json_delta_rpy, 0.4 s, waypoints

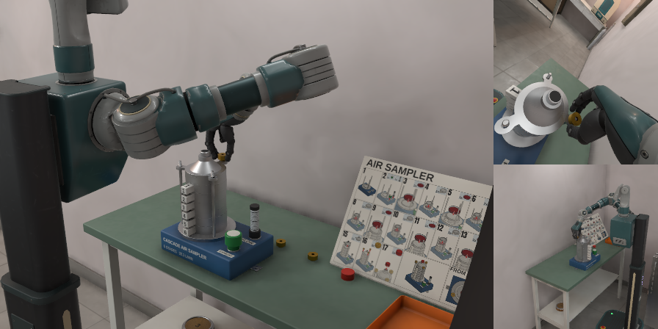R 479 -45 258, 1 -1 -100, 12 99 -1, 26, tips 14 26 124, 24 64 125, 7 69 125, -10 43 56, -22 42 51. Base. Camera -692 -896 772, 78 51 -35, 55 -84 -1

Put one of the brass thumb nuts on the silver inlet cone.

{"arm": {"position": {"x": 1.4, "y": -0.1, "z": -0.6}, "rotation": {"roll": 0.1, "pitch": 0.1, "yaw": 45.4}, "grip": 0.40, "thumb": {"thumb_x": 0.8, "thumb_y": -5.8, "thumb_z": 0.0}, "index": {"index_x": -0.1, "index_y": 7.9, "index_z": 0.0}, "middle": {"middle_x": 0.1, "middle_y": 4.9, "middle_z": 0.0}, "ring": {"ring_x": 0.1, "ring_y": -2.3, "ring_z": 6.0}, "little": {"little_x": 0.8, "little_y": -1.8, "little_z": 6.7}}, "base": {"forward": 0.0, "left": 0.1, "turn_left": 0.0}}
